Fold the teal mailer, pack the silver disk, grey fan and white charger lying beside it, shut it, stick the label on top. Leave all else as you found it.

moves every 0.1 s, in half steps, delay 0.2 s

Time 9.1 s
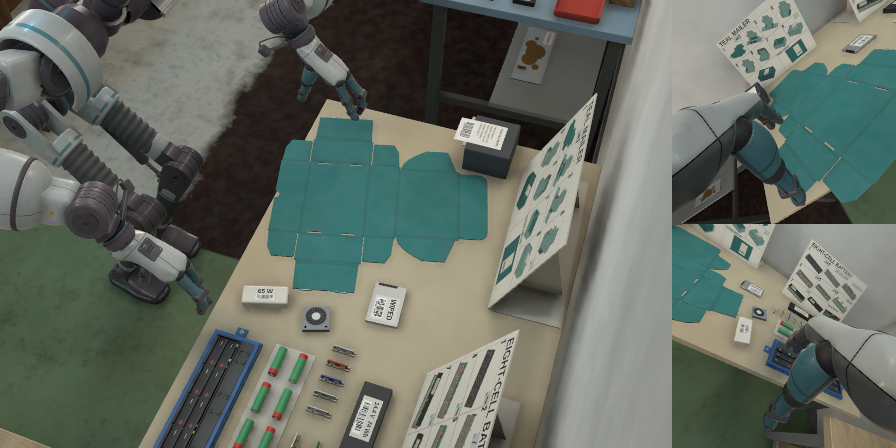C552 R406849479500600501591501458119t521486652i530630654m506630655e272766506 L482849610499600500409499542119t522514652i530370654m506370654e481823731

hold
R500496500 L500496500
R500488500e495504497 L500488500e497514493
R500476500e491502494 L500476500e494520489
R500466500e491494492 L500466500e492510488
R498458500e491486492 L498458500e492496488
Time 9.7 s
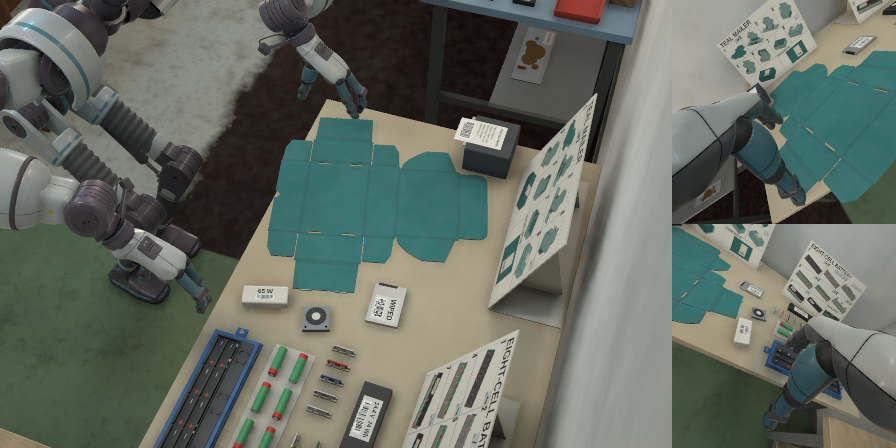C552 R406847479500600501591501458119t521486652i530630654m506630655e271766505 L482847610499600500409499542119t522514652i530370654m506370654e481824731

R498450500e491482494 L498450500500500498500e493486486
R500442500e493480496 L500444500e495484485
R500452500e495480497 L500452500e495482487
R502458500e495480497 L500460500e494480491
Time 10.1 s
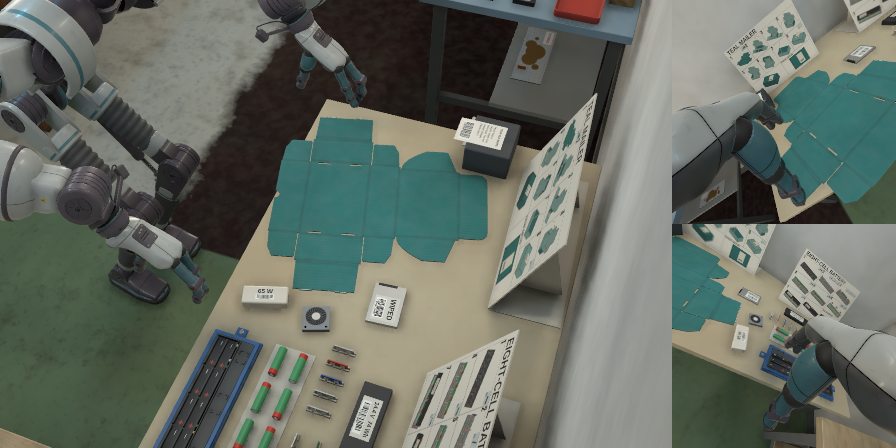C552 R406837479500600501591500458119t521486652i530630654m506630655e269764504 L482837610500600500409500542119t522514652i530370654m506370654e480824728

R502464500500500498500e495482495 L502464500e493478494
R500460500e495480495 L500460500e493474494
R500456500e497476495 L500456500e493470494
R500454500e497476495 L500454500e493470492
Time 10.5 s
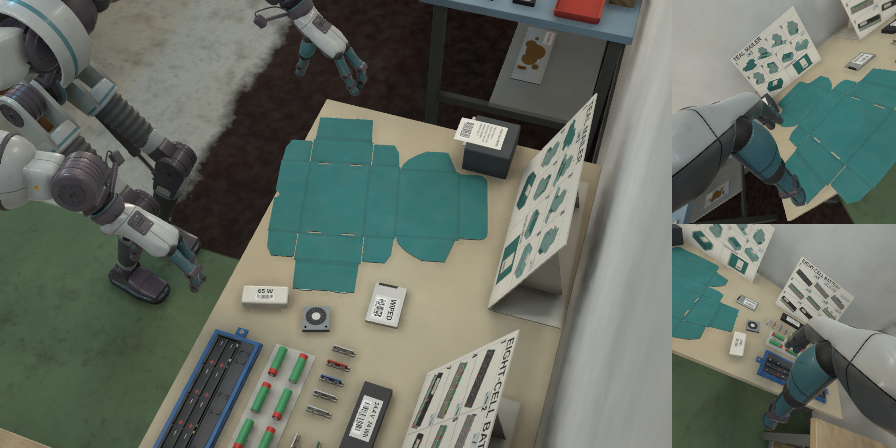C552 R406828479501600501591500458119t521486652i530630654m506630655e268760503 L482828610500600500409500542119t522514652i530370654m506370654e478819726

R500454500e497478495 L500454500e493470492
R500458500e497478495 L500458500e493470494
R500460500e497480495 L500458500e493470496
R500458500498500500500e497482495 L500456500e493470494
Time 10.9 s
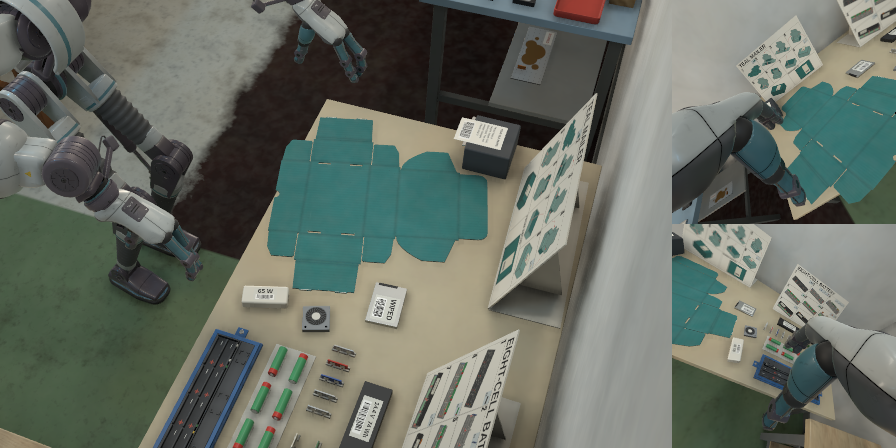C552 R406818479501600501591500458119t521486652i530630654m506630655e267755502 L482818610500600500409500542119t522514652i530370654m506370654e477813725

R500458500e497482495 L500458500e491470496
R500458500e499482494 L500460500e488470498
R500454500e500486492 L500454500e489466496
R500454500e500490492 L498456500e488466498
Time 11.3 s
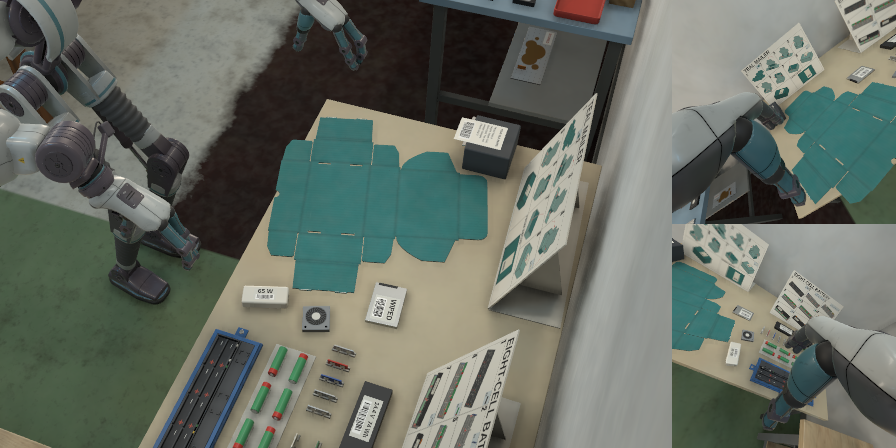C552 R406808479501600500591499458119t521486652i530630654m506630655e267749501 L482808610500600500409500542119t522514652i530370654m506370654e475805723

R500460500e500496492 L500460500e486470497
R500462500e502506490 L500462500e484474497
R502468500e504526489 L500468500e480476498
R500478500502500502500e509542488 L500480498e477480501
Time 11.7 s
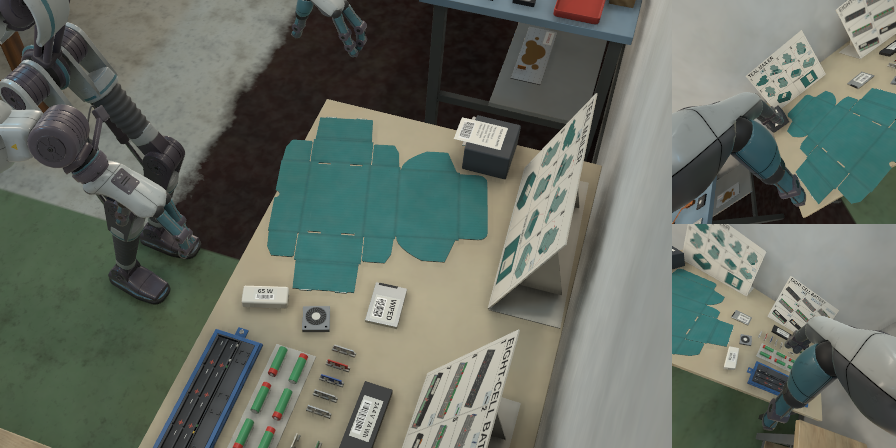C552 R406799479501600500591499458119t521486652i530630654m506630655e267748499 L482799610500600500409500542119t522514652i530370654m506370654e473799723

Re506520493 Le482498498
R498510500 L500504500500500502500
R502512500 Le497516493
hold
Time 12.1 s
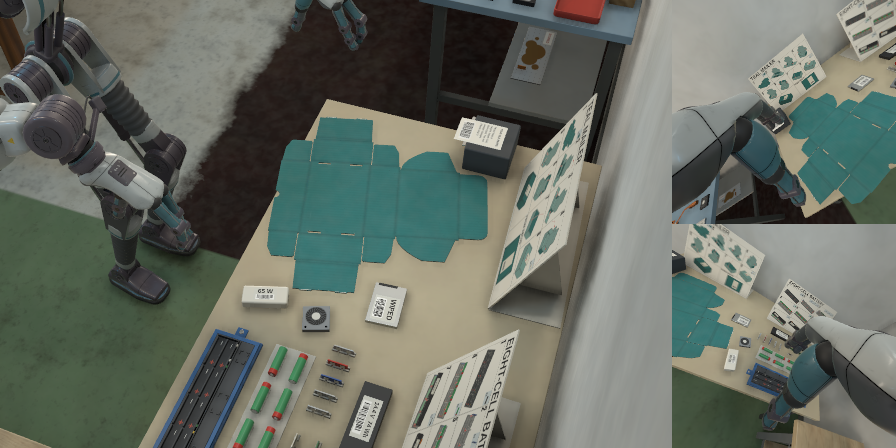C552 R405796479500600501591501458119t521486652i530630654m506630655e268753497 L482796610500600500409500542119t522514652i530370654m506370654e468795722

hold
L500498502
hold
B501496502
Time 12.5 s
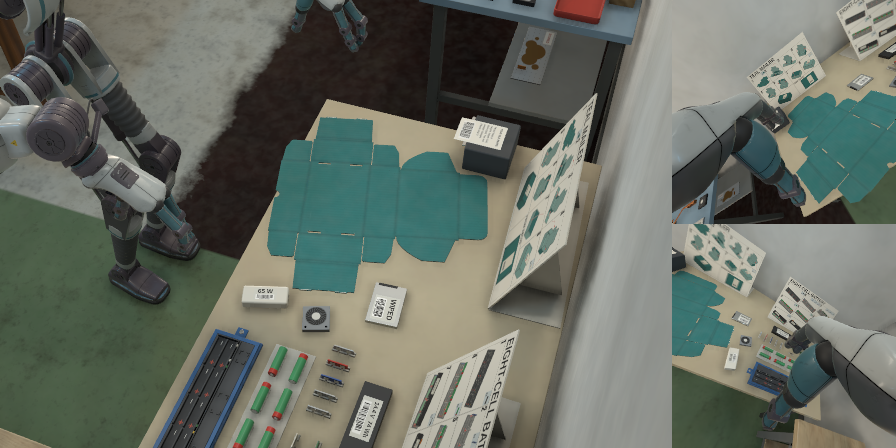C552 R406796479500600501591501458119t521486652i530630654m506630655e268752497 L482796610499600500409499542119t522514652i530370654m506370654e468798722

B502489505
B503481508
B505475511
B506470513
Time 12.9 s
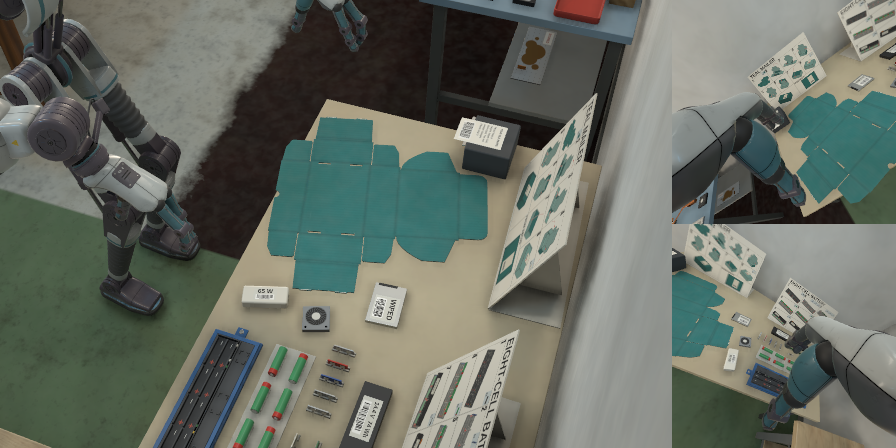C552 R407796478500600501591500458119t521486652i530630654m506630655e268752495 L482797610499600499409499541119t522514652i530370654m506370654e467798721

B506467515
B506467515
B506468514
B506471513
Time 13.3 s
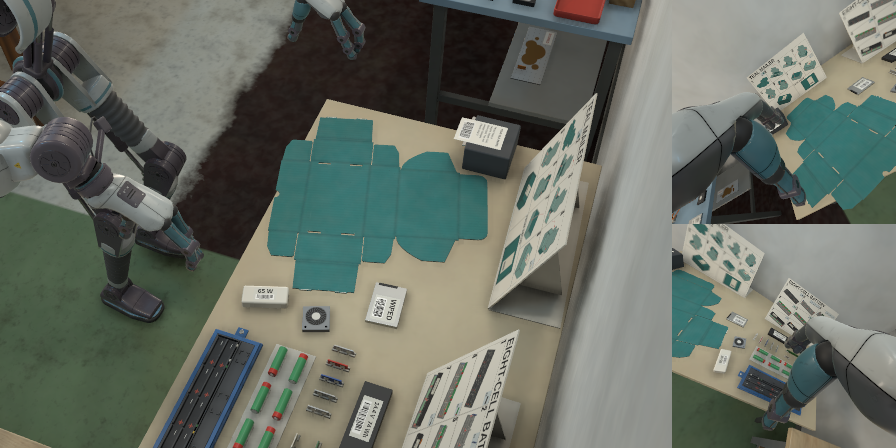C552 R411796467500600501593500462119t521486652i530630654m506630655e272752481 L481797602499600500407499538119t522514652i530370654m506370654e462798714

B505475512
B504481509
B502487505
hold
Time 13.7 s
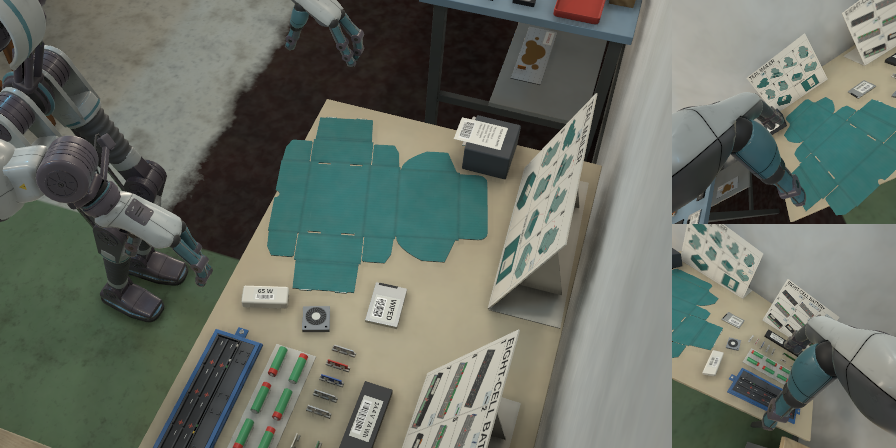C552 R416797458500600501594501466119t521486652i530630654m506630655e277752465 L480796596499600500406499534119t522514652i530370654m506370654e456798706

hold
hold
hold
hold
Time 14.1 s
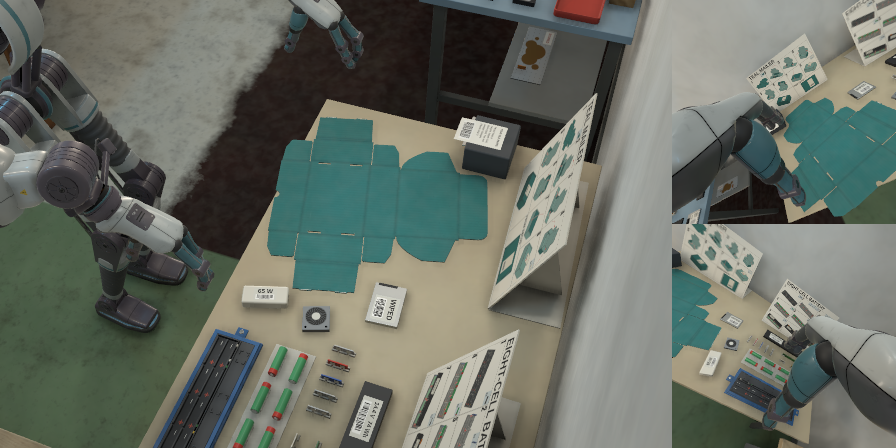C552 R416796457500600501594500466119t521486652i530630654m506630655e277752463 L480796595499600500406499534119t522514652i530370654m506370654e455798705

hold
hold
hold
hold
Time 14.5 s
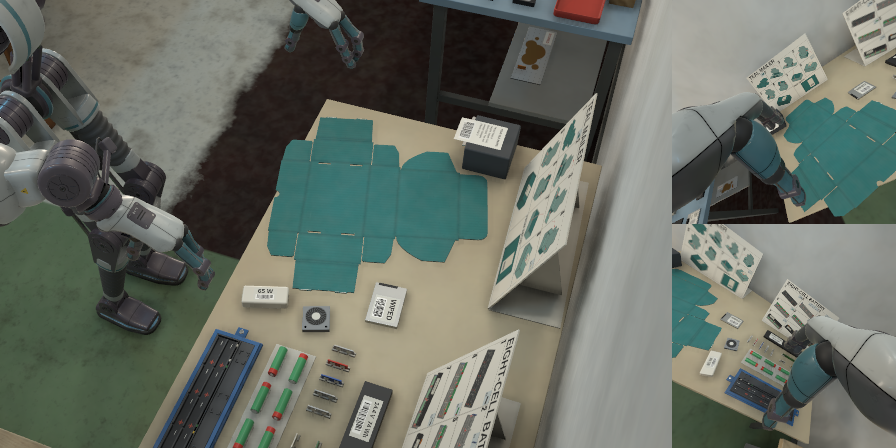C552 R416796457500600501594500466119t521486652i530630654m506630655e277752463 L480796595499600500406499534119t522514652i530370654m506370654e455798705

R500498500
R500500500
Ri499500500m500492500
Ri496500500m500468494
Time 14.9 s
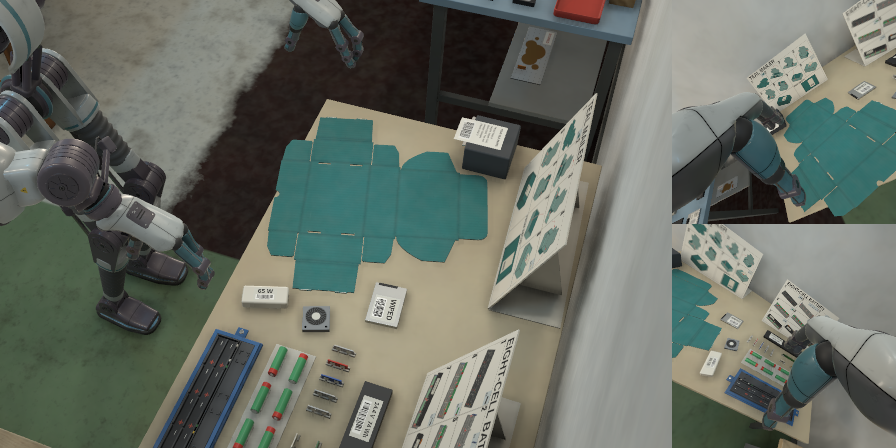C552 R416796458500600501594500466119t521486652i530630654m506630655e277752463 L480796596499600500406499534119t522514652i530370654m506370654e455798705

Ri493500499m501439471
Ri493500499m502438446
Rm502463453
hold
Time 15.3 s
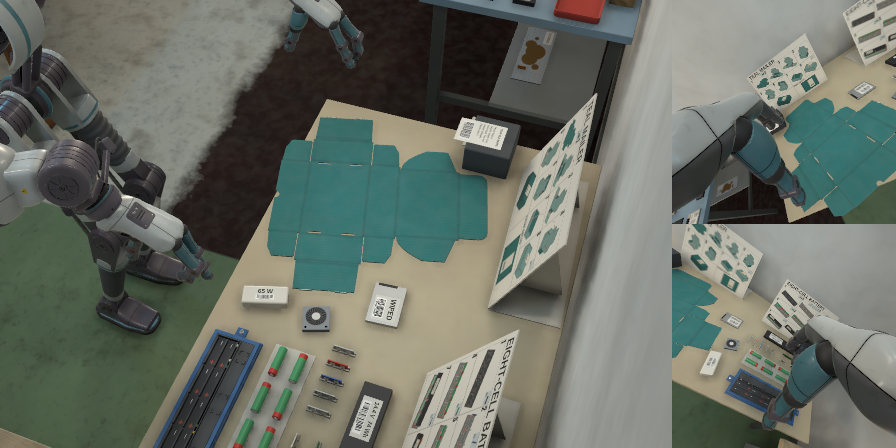C552 R416796458500600501594500466097t521486652i524629653m506578636e277753463 L480796595499600500406499534119t522514652i530370654m506370654e455798705

Rm501497491
Rm501499493
hold
hold
